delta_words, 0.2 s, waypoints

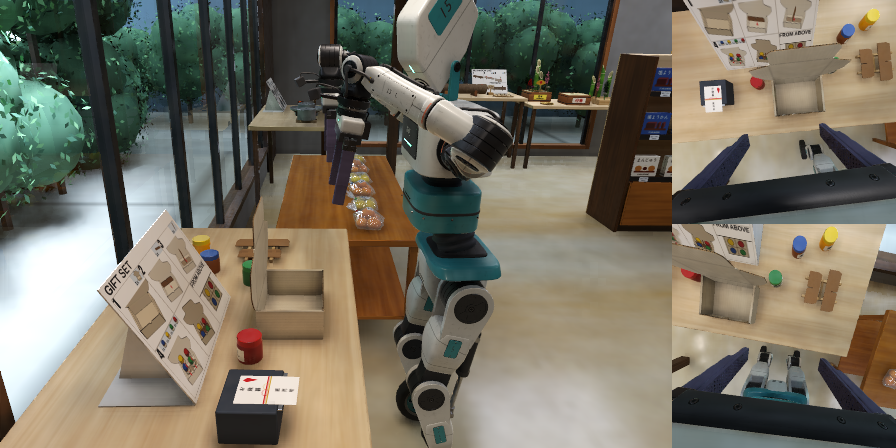R -13 324 1368, 0 100 0, -6 0 100, 128. L 6 331 1044, -17 98 -1, -7 0 100, 128. Base. Camera 703, 1 37 93, 100 -1 0

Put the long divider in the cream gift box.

R left 12 down 13 away 10 L down 1 tipaway 1
